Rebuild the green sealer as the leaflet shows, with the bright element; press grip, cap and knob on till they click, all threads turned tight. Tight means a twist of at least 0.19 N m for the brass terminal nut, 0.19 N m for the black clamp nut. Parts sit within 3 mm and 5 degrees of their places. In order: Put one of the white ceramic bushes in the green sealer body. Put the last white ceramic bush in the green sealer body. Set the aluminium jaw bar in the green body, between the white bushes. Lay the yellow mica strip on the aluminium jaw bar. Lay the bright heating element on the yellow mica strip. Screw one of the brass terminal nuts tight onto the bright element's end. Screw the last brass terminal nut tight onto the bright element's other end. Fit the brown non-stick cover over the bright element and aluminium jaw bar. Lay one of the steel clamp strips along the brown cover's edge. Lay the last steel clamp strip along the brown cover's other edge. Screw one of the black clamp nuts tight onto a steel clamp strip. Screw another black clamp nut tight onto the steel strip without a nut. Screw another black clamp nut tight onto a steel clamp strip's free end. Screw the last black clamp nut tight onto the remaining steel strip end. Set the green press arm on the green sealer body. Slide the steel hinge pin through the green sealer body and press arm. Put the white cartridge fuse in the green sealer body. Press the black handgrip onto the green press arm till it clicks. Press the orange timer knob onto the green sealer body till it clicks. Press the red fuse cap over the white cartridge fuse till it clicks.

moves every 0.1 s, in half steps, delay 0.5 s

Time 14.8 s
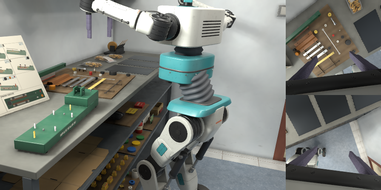C518 R563560728500600500574500567128e633519716 L445548646500600500565500576128e446501574

L499524515500514500460
L499548527500522500460
L501570535500524500460e501526524
L501588536500524500500e500532522
L499598535500524500500
L500602531502522500460
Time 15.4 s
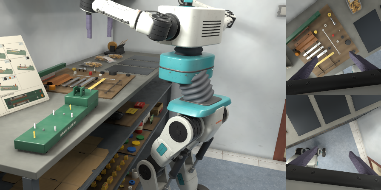C518 R563560728500600500574500567128e633519716 L445549647500600500566500575128e446502575

L499604525502518500460
L500598518502514502460
L500586512502510502478
L501568506500506500500e501530506
L500552502500504500500e501518504
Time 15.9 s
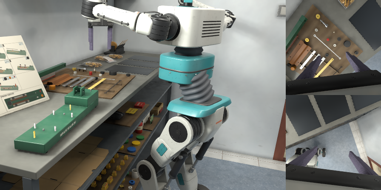C518 R563560728500600500574500567128e633519716 L445568656500600499581500558090e446510582

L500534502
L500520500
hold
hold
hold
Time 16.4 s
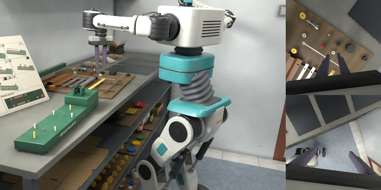C518 R563560728500600500574500567128e633519716 L445593660501600499588500548030e446523585

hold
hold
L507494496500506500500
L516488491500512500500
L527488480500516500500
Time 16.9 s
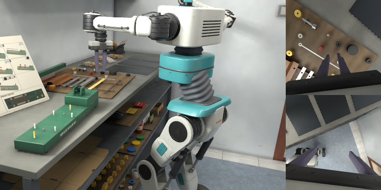C518 R563560728500600500574500567128e633519716 L445598660500600500588500547030e446525585

L537490472500520500500
L545496469500522500500
L543502471500520500500
L534508479500516498500
L522510485500514498500
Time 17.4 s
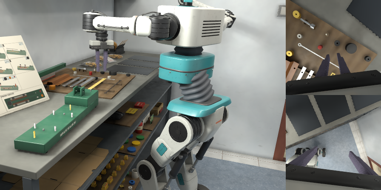C518 R563560728500600500574500567128e633519716 L447597659500600500590500543030e446524584

L509510494
L502510498
L500506500
hold
hold
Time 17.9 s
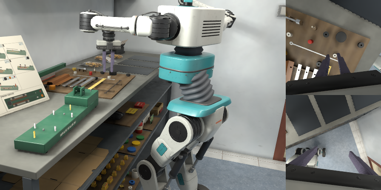C518 R563560728500600500574500567128e633519716 L458596652500600500596500526030e443524578

L500510500
L500522500e500500502
L500530500e500504502
Re500494500 L500528500e499514504
L500520500
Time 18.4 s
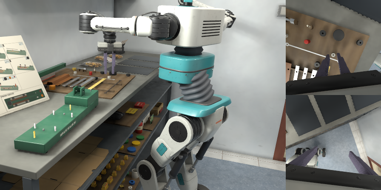C518 R563560728500600500574500567128e633519716 L459598651500600500597500523030e443525578

L500512500
hold
hold
L500506500500500500470
hold
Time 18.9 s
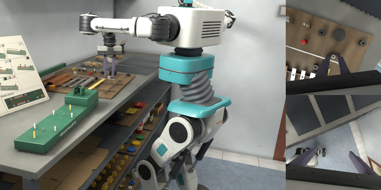C518 R563560728500600500574500567128e633519716 L459604651500600500597500523030e443527578

hold
hold
hold
hold
hold
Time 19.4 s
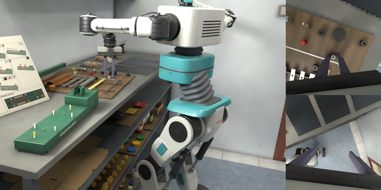C518 R563560728500600500574500567128e633518715 L459605651500600500597500523030e444527578

hold
L501484496500502500500
L500462490
L494446469500502500500
L492446442500504500500
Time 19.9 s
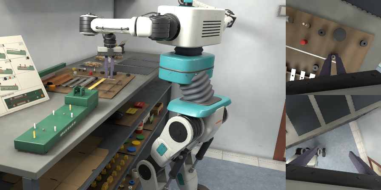C518 R563560728500600500574500567128e633518716 L459605651500600500597500523016e444527578

L489450423500506500500
L488454411e490472410
L489460404498504498500
L488464400498506498500
L486466399498506498500
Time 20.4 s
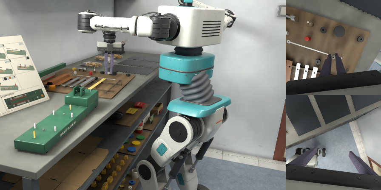C518 R563560728500600500574500567128e633518716 L458596646499600500598501521016e442524575

L486470399
L488472398498504498500
L487474396498506498500
L485476397e541502398
L485480397498504500500e548502407
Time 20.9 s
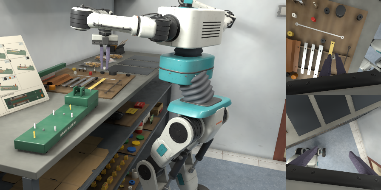C518 R563560728500600500574500567128e633519716 L455585621499600501599501516016e441518549

L485482397498504500500
L487482396498504498500
L487484396498504498500
L487486395498504500500
L485488395498504500500
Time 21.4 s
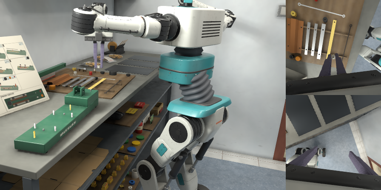C518 R563560728500600500574500567128e633518716 L451577593500600501599500513016e449519521

L485490395498504500500e577524446
L485492397498506500500e573526457
L485496397e576512460
L485500395498504498500e580492461
L487502395498504498500e579474468
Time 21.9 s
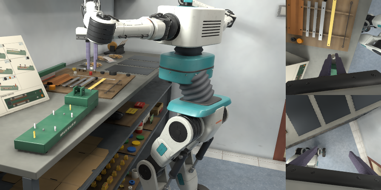C518 R563560728500600500574500567128e633518715 L448573565500600501600500508016e468523496

Re502496498 L485506397498504500500e580458474
L485512397498506502500e578454480
L485520397498506502500e565472487
Re498504502 L487528403498506502500
L487542417
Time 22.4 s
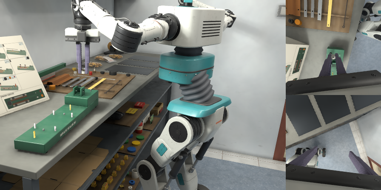C518 R563560728500600500574500567128e633518716 L444572536501600501600499504016e490527483

L491552435498504500500
L496552460498504500500
L498544480
L498530492
L500518498
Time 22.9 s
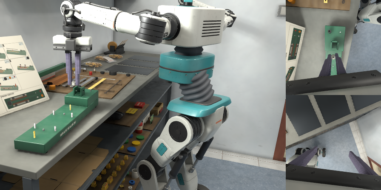C518 R563560728500600500574500567128e633518715 L441577509500600501600500499016e508519479

hold
hold
hold
L498502500
L498506500
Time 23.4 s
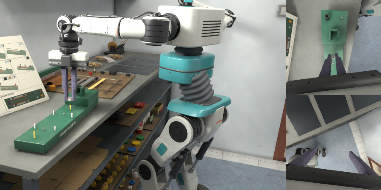C518 R563560728500600500574500567128e633518716 L439589501500600500600500497016e511520478

L500508500
L500510500
L500510500
L500510500
L500510500
L500512500
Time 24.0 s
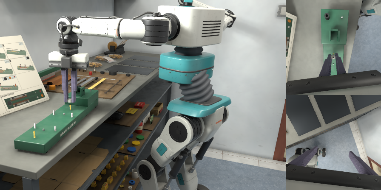C518 R563560728500600500574500567128e633518716 L439590501500600500600500497016e511520478

L500512500
L500512500
L500512500
L500512500
L500510500
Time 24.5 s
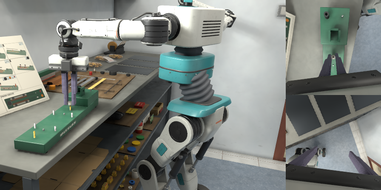C518 R563560728500600500574500567128e633518716 L439592501500600500600500497016e511520478

L500510500
L500510500
L500508500
hold
hold
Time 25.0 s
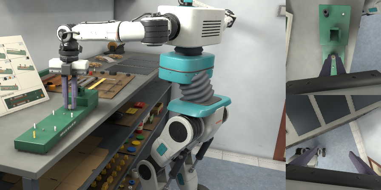C518 R563560728500600500574500567128e633518716 L439596501500600500600500497016e511520478

L500500500
hold
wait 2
L500500500500500500510
hold
hold
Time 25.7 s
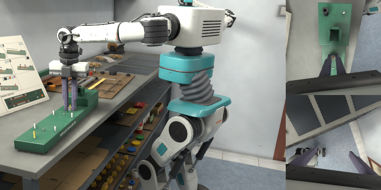C518 R563560728500600500574500567128e633518716 L439598501500600500600500497016e511520478

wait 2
L500488500
L500468500
L505448505
L515436513500500500504
L528432527
L541436541e518496500
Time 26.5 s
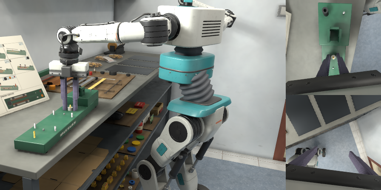C518 R563560728500600500574500567128e633518716 L439597501500600500600500497026e511520478

L549448549500502498500e522502498
L551462551
L544480544
L533496534
L518502519502500500500
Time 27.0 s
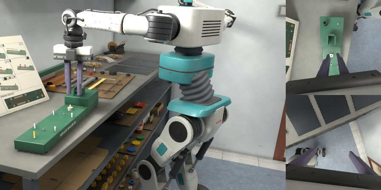C518 R563560728500600500574500567128e633518716 L444582505499600500600501497026e514518478

L507502507
hold
hold
L498500500
B500500497
